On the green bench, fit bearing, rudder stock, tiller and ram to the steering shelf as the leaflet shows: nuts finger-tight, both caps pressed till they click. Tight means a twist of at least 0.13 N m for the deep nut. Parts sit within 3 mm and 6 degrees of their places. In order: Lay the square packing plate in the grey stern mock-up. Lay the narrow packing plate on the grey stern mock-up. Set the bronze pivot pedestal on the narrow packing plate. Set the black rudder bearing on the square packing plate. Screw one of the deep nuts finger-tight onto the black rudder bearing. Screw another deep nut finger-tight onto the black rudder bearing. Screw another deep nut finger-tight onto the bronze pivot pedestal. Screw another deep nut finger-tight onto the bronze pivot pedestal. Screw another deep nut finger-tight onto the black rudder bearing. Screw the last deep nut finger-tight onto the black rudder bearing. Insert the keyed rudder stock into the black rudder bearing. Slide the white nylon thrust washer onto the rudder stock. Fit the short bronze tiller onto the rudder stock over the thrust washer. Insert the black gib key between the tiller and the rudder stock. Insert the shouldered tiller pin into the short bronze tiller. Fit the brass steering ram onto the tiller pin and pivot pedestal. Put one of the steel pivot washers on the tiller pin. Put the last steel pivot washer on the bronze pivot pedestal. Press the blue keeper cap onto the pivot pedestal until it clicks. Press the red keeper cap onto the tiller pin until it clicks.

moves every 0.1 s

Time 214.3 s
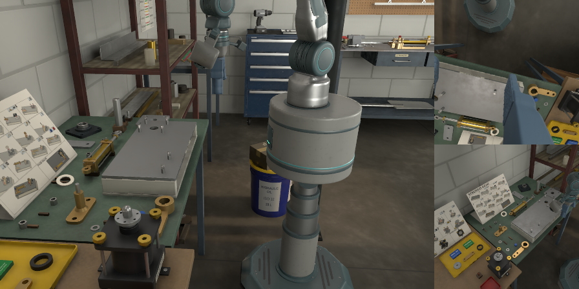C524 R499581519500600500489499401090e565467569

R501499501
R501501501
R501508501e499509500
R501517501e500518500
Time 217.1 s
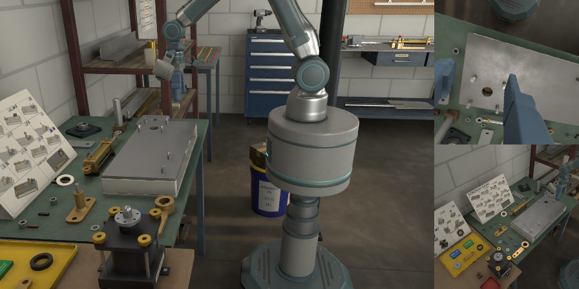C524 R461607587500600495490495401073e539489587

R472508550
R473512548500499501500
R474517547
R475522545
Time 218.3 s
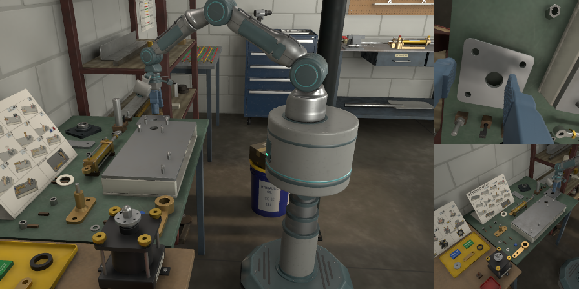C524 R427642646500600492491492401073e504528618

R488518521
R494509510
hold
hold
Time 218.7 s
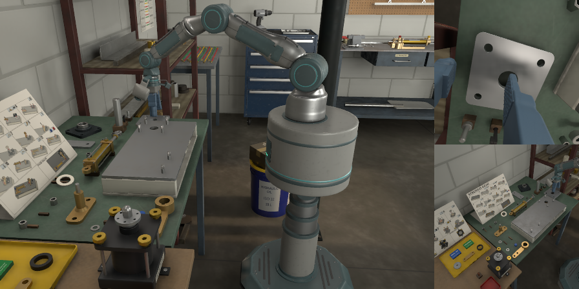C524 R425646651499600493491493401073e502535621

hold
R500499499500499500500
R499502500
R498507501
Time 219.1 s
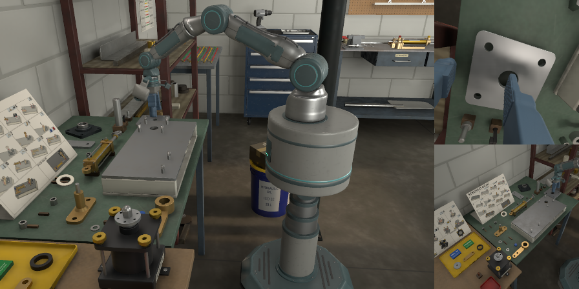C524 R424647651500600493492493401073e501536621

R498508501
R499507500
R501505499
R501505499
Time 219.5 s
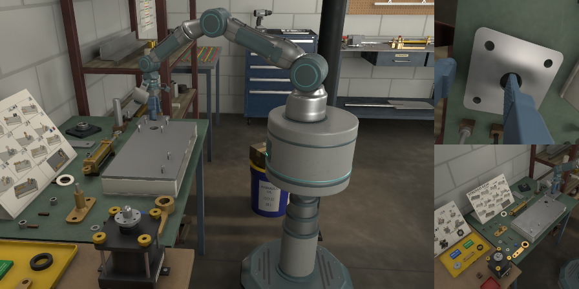C524 R424650651500600493492493401073e500539622

R501504499
R501504499
R501502499
hold
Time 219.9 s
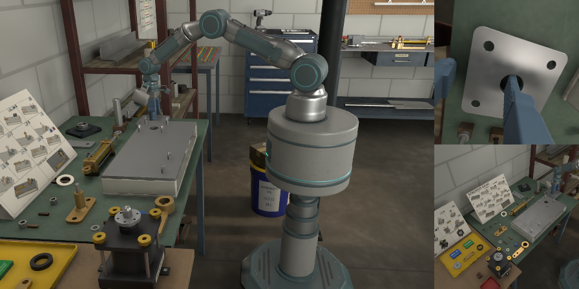C524 R424653651500600493492493401073e500540622

R501499499
R501499499500500500460
R501499499500500500460
R501498499500500500460
R501498499500500500460
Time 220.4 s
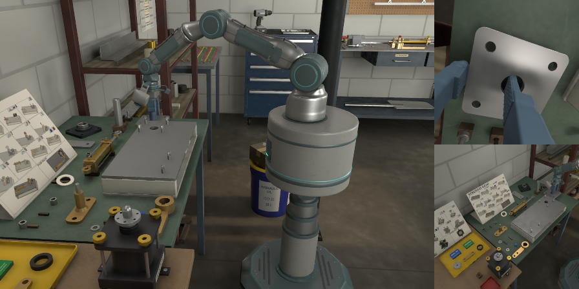C524 R424653651500600493492493401057e499540622

R501498499501500500490
R501498499500500500490
R501498499500500500490
R501498499
hold
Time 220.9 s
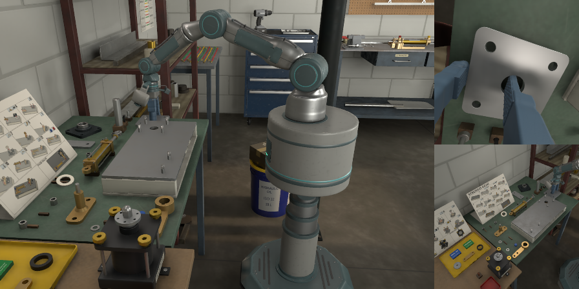C524 R424653651500600493492493401057e499540622

hold
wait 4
R502497498
R502496498
hold
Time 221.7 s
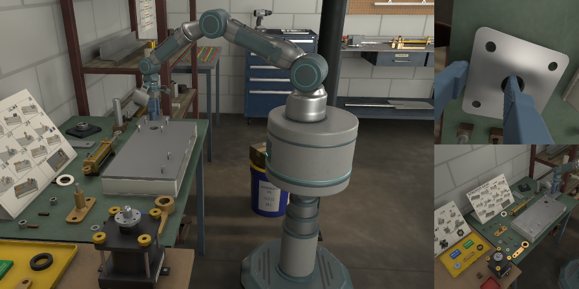C524 R424653651500600493492493401057e500540622

hold
hold
R501491499
R502482498500498501500
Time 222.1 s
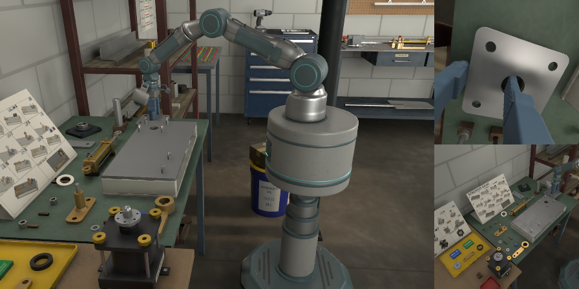C524 R424651651500600493492493401057e500539622

R506469492500488500500
R511456485499477500500
R514449480499471500500
R517451478500467499500
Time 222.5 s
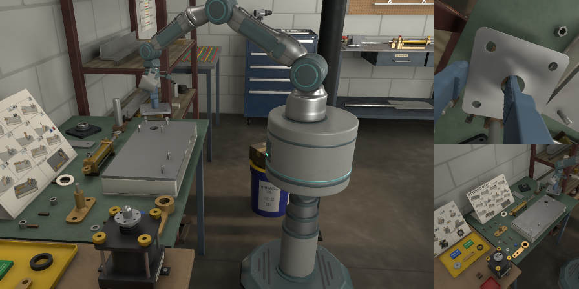C524 R428636646501600493521493403057e505526618

R518464475500463499500
R519478473499459499500
R520491473499458499500
R520498473500458499500
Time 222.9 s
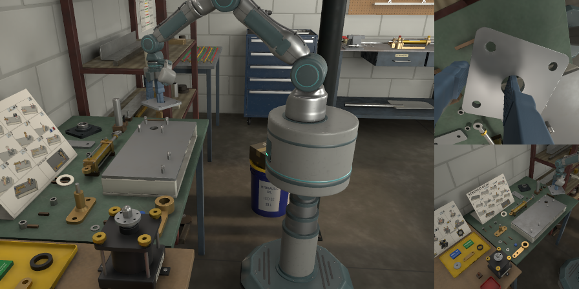C524 R436626634506600496578493438057e511515610

R520503473500458499500
R519504474499460499500
R515504479499468499500
R511503485500478500500
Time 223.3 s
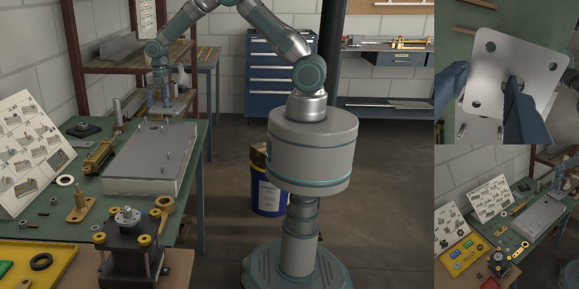C524 R443629624507600500599493487057e514510604

R506500492500489500500
R503498497
hold
hold
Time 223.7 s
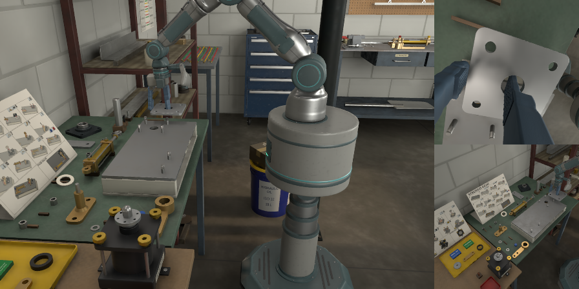C524 R444629623507600500599493493057e514509603

hold
hold
R495498488
R489498476500499500500
R486498469
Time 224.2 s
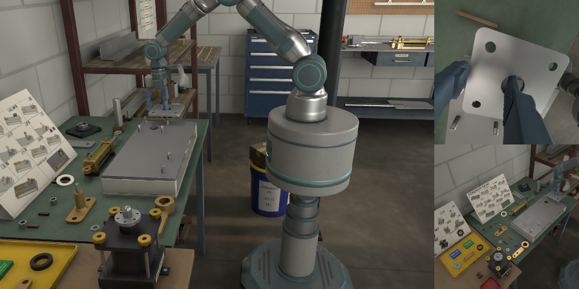C524 R442629619507600500599493493057e513510600

R485498467
R485498466
R485499466500500500500
R486499471
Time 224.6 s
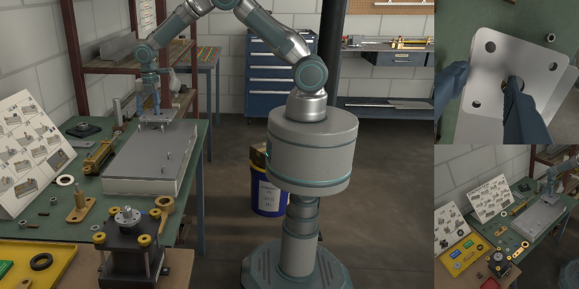C524 R435630603508600501600492494057e509513593

R490500477
R495500487
hold
hold
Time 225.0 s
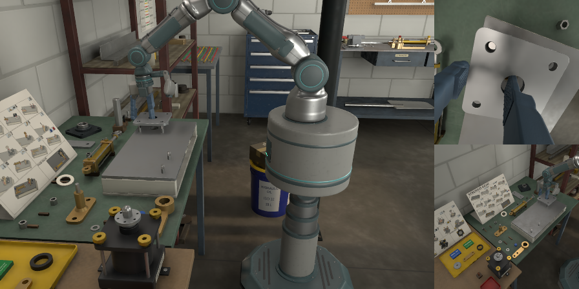C524 R431631597508600500600492494057e507515590

hold
hold
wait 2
R501498501
hold
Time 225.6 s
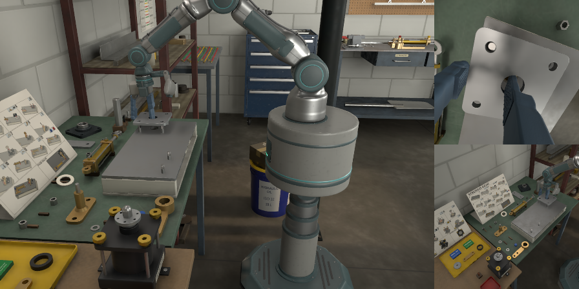C524 R431631597507600500600493494057e507515590

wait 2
R502497500
R503498500
R502500500
R501502500
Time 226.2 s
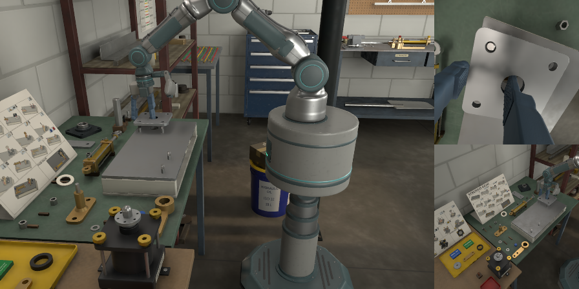C524 R432631597507600500600493494057e507514590

R501503500
R502502500
R502502500
R501503500
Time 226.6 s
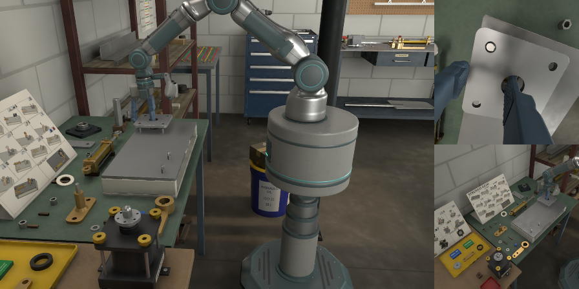C524 R432633597507600500600493494057e506515590

R501504500
R501503500
R502502500
R502502499
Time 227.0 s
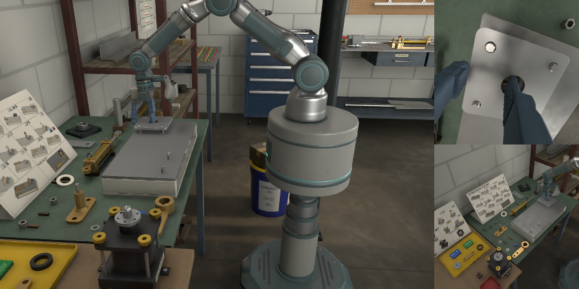C524 R432635597508600500600492494057e505517591

R502504500501500501500
R502506500
R502508500
R501497500501500500500
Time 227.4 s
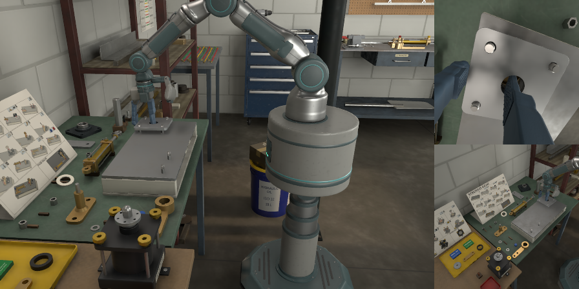C524 R432638597507600500600493494057e505518591

hold
hold
hold
hold
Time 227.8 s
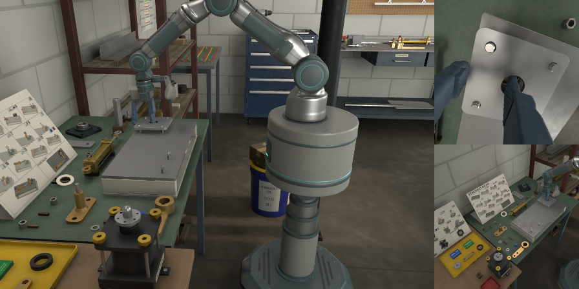C524 R432636597507600500600493494057e505517591

hold
R502497500501500501500
R502498501
hold
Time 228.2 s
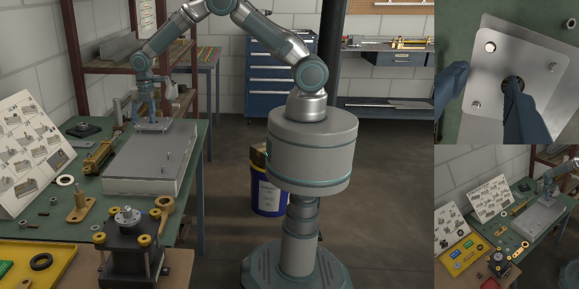C524 R432636597506600500600494493057e506516591

R500499501
hold
R500498499
R501497498
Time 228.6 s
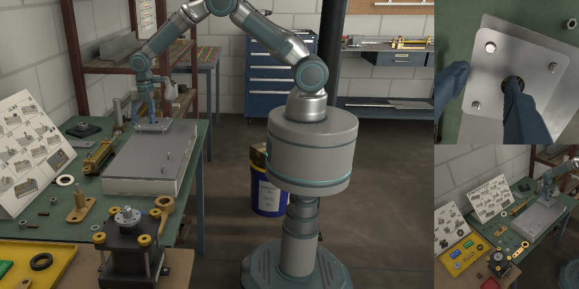C524 R431636597507600500600493494057e505517591

R502497497
R503497498
R503497499
R504497500
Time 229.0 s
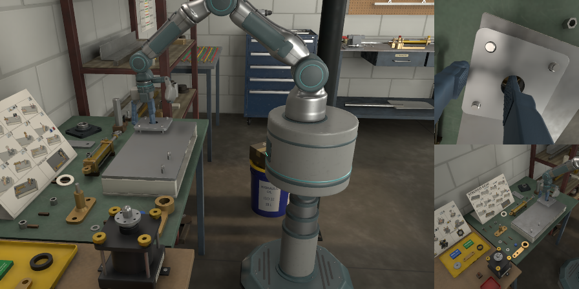C524 R432636597506600501600494493057e506516590

R504497501
R503497501
R502497502
hold
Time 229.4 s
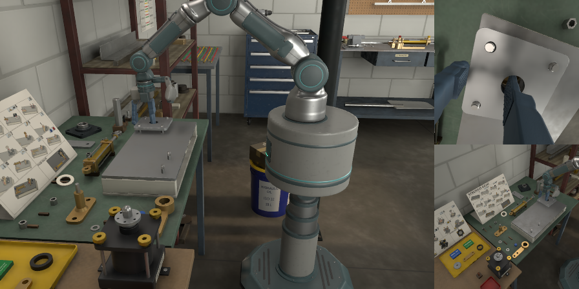C524 R432636597506600501600494493057e506516590

R502498500
R502499499
R502501499
R502502500
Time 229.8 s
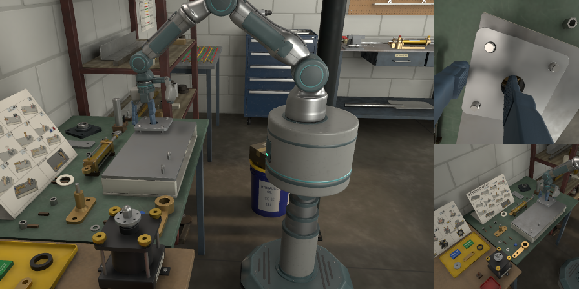C524 R432637597507600501600493493057e505517590

R502503500
R502503500
R502503500
R502503500
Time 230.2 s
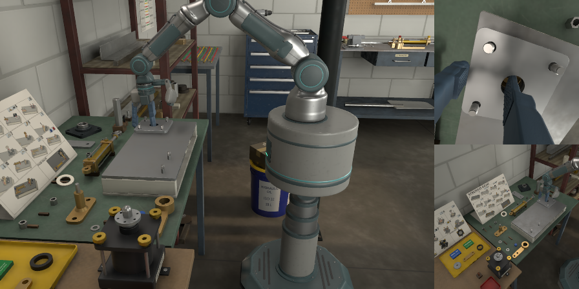C524 R432639597506600501600494493057e505518591

R502503500
R502502500
hold
hold
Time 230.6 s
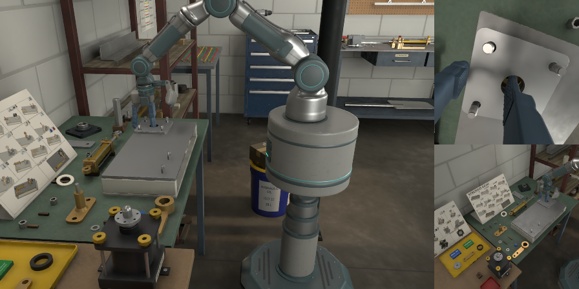C524 R432640597506600502600494493057e504518590

R502499499500500500510
R502499499501500501509
hold
R501498500
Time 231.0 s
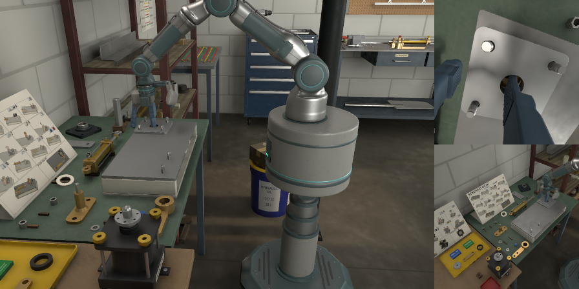C524 R432640597505600503600495493066e505517590

hold
hold
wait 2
R502486500500499500500
R502475498500497500504
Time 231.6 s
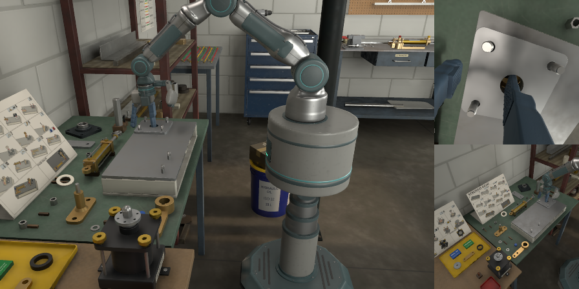C524 R432638597505600503600495494066e505516590

R498473492500487500500
R492480487500479499500
R492488490500485499500
R498496496500494500500
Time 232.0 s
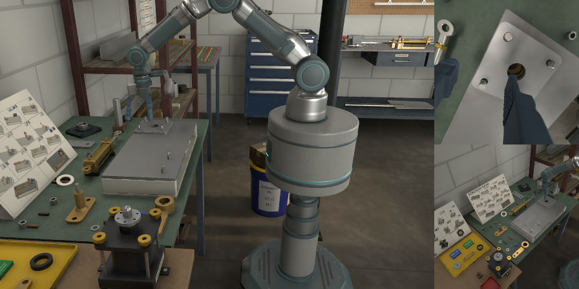C524 R429629593505600504599494515070e507514587

hold
hold
hold
hold
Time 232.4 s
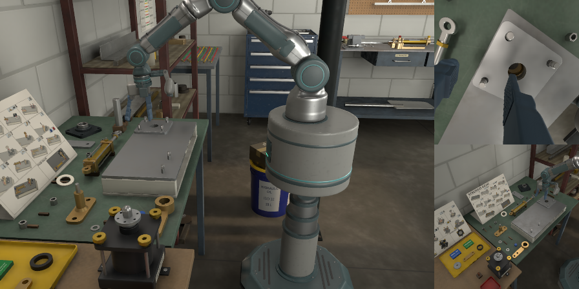C524 R430629593505600504599495516070e507514587

B503499500
B511496500
B522491500
B534487499
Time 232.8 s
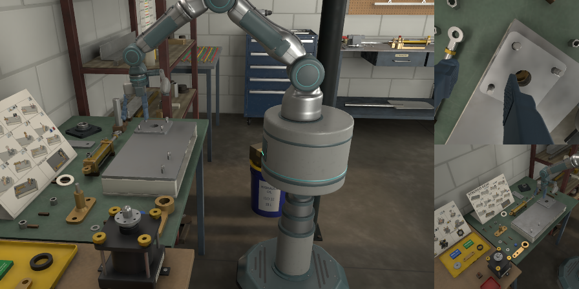C524 R423629596504600504599495516070e503514589

B544483499
B551480499
B556478499
B559477499
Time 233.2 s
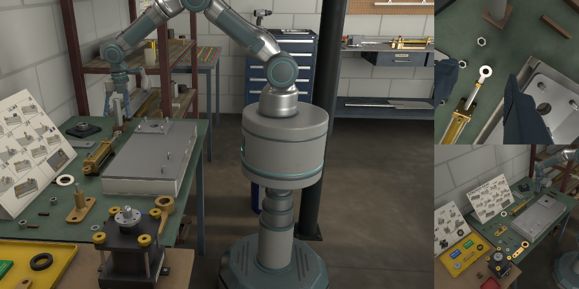C524 R401629608505600504599495516070e482514600

B559477499
B556478499
B551480499
B544483500
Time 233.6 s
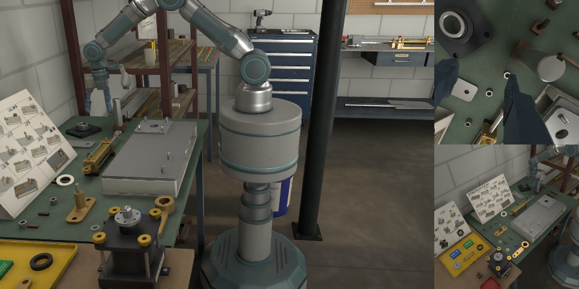C524 R381630619505600504599495516070e460514613

B534487500
B523491500
B512495499
hold
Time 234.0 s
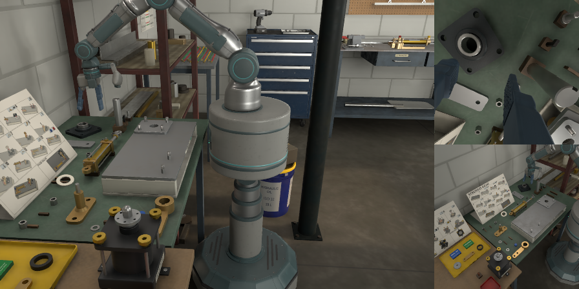C524 R371629625505600504599495515070e449513618

hold
hold
hold
hold
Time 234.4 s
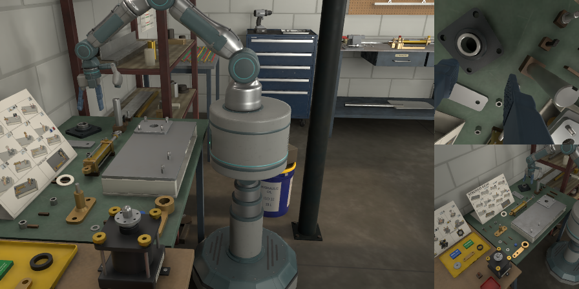C524 R371629625505600504599495515070e449514618

hold
R496499493500490500500
R490500485499478499500
R485502478499468499500
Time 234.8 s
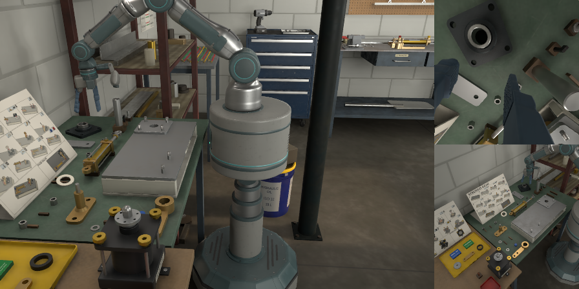C524 R369630622505600504595494531070e448516617

R481505474499461499500
R480511472500458499500
R480518472500457498500
R480526473500458499500
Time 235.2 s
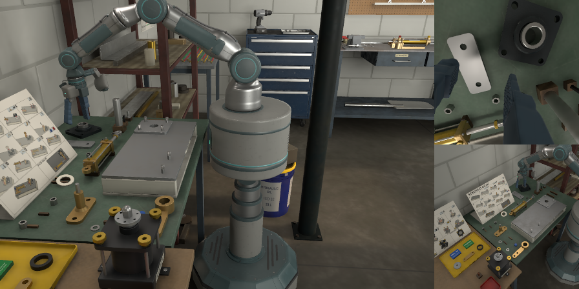C524 R359636608504600507552492585070e441525610

R481532475500461500500
R486531481500470500500
R491524488500480500500
R497512495499490501500
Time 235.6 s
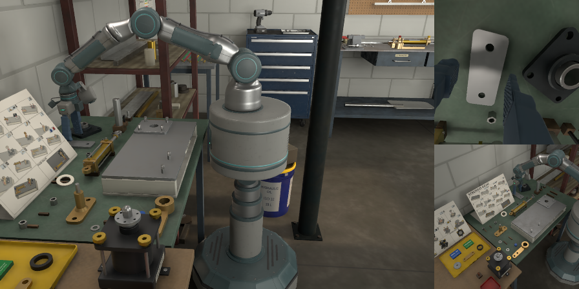C524 R353648601502600509516491598070e435537604

R500502499499497501500
hold
hold
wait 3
R501499502
